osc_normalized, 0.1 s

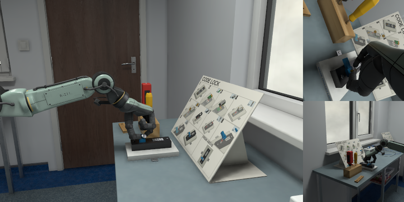R 557 -86 59, 9 -30 -95, 98 20 3, 10, tips 22 35 129, 24 76 131, 8 53 83, -14 49 74. Base. Camera 193 -800 398, 47 85 -24, 87 -49 -1

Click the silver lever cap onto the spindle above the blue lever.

[0.000, 0.000, 0.000, 0.000, 0.000, 0.000, 0.82, 0.000, 0.000, 0.000, 0.000, 0.000, 0.000, 0.000, 0.000, 0.000, 0.000, 0.000, 0.000, 0.000, 0.000, 0.000]
